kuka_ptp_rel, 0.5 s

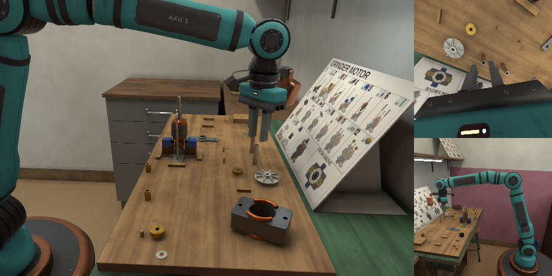R joints -15 14 87 0 79 -37, 771 191 102, 0 0 -100, -79 62 0, 27. Camera 807 -484 357, -22 90 -38, 97 25 2

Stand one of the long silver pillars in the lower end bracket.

PTP_REL {A1 -0.06, A2 0.11, A3 0.82, A4 0.00, A5 -0.91, A6 0.06}
